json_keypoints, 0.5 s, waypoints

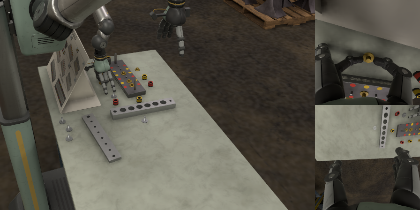R 487 -275 417, 0 0 -100, 0 100 0, 126, tips 0 -75 145, 23 74 147, 0 74 147, -23 74 147. L 325 150 6, 1 -1 -100, -16 99 -1, 21, tips 0 22 129, 23 -93 137, 0 -17 131, -23 -92 138. Base. Camera -77 -1306 1008, 36 71 -60, 91 -41 6
{"right": {"points": [487.0, -274.6, 536.6, 486.8, -347.6, 416.6, 486.8, -201.5, 416.7], "thumb": [0.0, -75.3, 145.1], "index": [23.0, 73.6, 146.7], "middle": [0.0, 73.7, 146.7], "ring": [-23.0, 73.7, 146.7]}, "left": {"points": [323.9, 151.1, 126.4, 321.4, 170.7, 6.2, 328.1, 129.8, 6.6], "thumb": [0.0, 22.4, 129.1], "index": [23.0, -93.3, 137.0], "middle": [0.0, -16.8, 131.0], "ring": [-23.0, -92.1, 137.6]}, "base": [0.0, 0.0, 0.000]}

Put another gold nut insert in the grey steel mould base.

{"right": {"points": [487.0, -274.4, 536.8, 486.8, -347.4, 416.8, 486.8, -201.3, 416.8]}, "left": {"points": [342.4, 158.1, 170.6, 343.7, 170.8, 50.6, 342.5, 144.3, 50.7], "thumb": [0.0, 19.5, 127.6], "index": [23.0, -92.2, 137.9], "middle": [0.0, -11.3, 128.4], "ring": [-23.0, -81.8, 142.6]}, "base": [-0.1, 0.1, 0.000]}
